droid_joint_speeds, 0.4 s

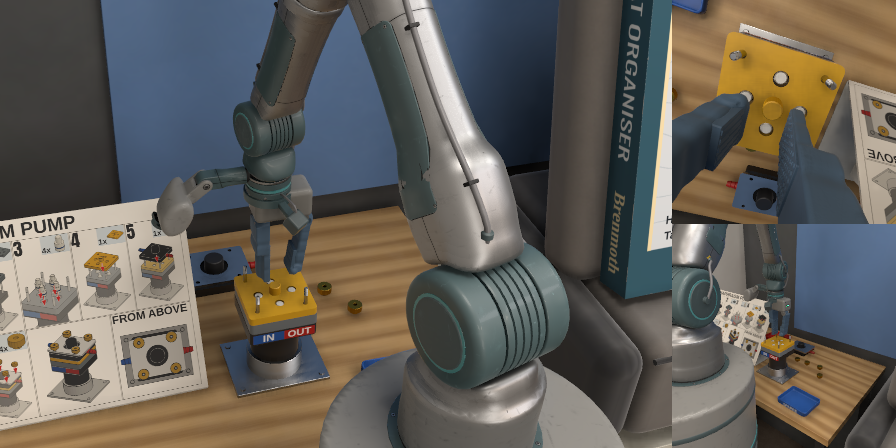R joints -17 34 122 0 24 14, 463 135 194, 0 0 -100, -6 100 0, 28. Torso joints 378. Base. Camera -619 366 1086, 77 -24 -59, -26 -96 5

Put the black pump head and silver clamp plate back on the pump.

[0.01, 0.13, -0.58, 0.00, 0.45, -0.01, 0.48, 0.000, 0.000, 0.000, 0.000]
